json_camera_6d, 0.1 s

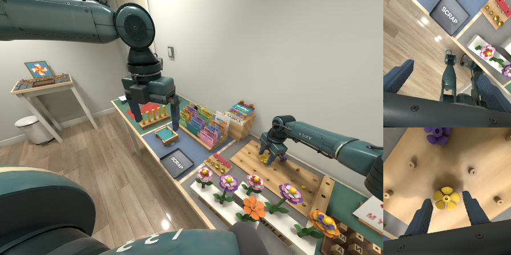R 361 148 630, 0 79 62, 15 61 -78, 52. L -99 -17 360, 0 79 62, 94 21 -26, 110. Base. Camera 550, 0 -79 -62
{"right": {"position": [0.361, 0.148, 0.630], "rotation": [0.989, -0.095, 0.116, 0.150, 0.609, -0.779], "gripper": 0.052}, "left": {"position": [-0.099, -0.017, 0.360], "rotation": [0.337, -0.583, 0.739, 0.942, 0.208, -0.265], "gripper": 0.110}, "base": [0.000, 0.000, 0.000]}

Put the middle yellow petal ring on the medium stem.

{"right": {"position": [0.361, 0.152, 0.633], "rotation": [0.989, -0.095, 0.117, 0.151, 0.610, -0.778], "gripper": 0.052}, "left": {"position": [-0.100, -0.017, 0.360], "rotation": [0.337, -0.583, 0.739, 0.942, 0.208, -0.265], "gripper": 0.110}, "base": [0.000, 0.000, 0.000]}
